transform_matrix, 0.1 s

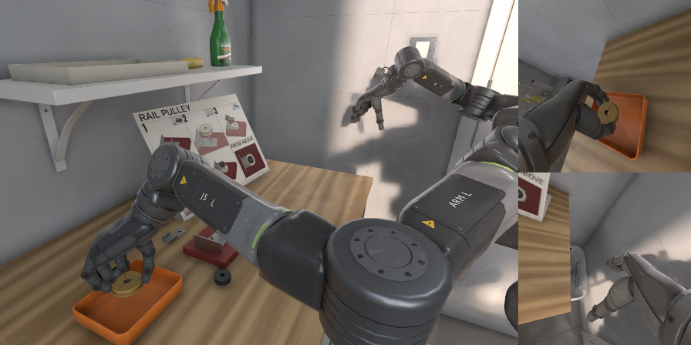R 566 -85 184, 0 0 -100, 100 0 0, 96, tips 15 -12 123, 21 106 124, 4 106 125, -13 107 122, -28 104 102. L 359 728 54, 0 0 -100, -30 -95 0, 43, tips 15 -18 124, 24 -76 125, 7 -77 125, -10 -43 56, -22 -42 51. Base. Camera -93 742 419, 79 -48 -39, -52 -86 0
right matrix: 0.000 1.000 -0.002 0.566 1.000 0.000 -0.002 -0.085 -0.002 -0.002 -1.000 0.184; gripper: 0.096; thumb: 0.015 -0.012 0.123; index: 0.021 0.106 0.124; middle: 0.004 0.106 0.125; ring: -0.013 0.107 0.122; little: -0.028 0.104 0.102
left matrix: 0.954 -0.300 -0.004 0.359 -0.300 -0.954 0.005 0.728 -0.005 -0.003 -1.000 0.054; gripper: 0.043; thumb: 0.015 -0.018 0.124; index: 0.024 -0.076 0.125; middle: 0.007 -0.077 0.125; ring: -0.010 -0.043 0.056; little: -0.022 -0.042 0.051
base: 0.000 0.000 0.000

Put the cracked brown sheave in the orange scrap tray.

right matrix: 0.000 1.000 -0.003 0.566 1.000 0.000 -0.002 -0.084 -0.002 -0.003 -1.000 0.184
left matrix: 0.954 -0.300 -0.005 0.357 -0.300 -0.954 0.004 0.722 -0.006 -0.003 -1.000 0.029; gripper: 0.028; thumb: 0.016 -0.031 0.122; index: 0.023 -0.069 0.124; middle: 0.007 -0.069 0.123; ring: -0.011 -0.043 0.055
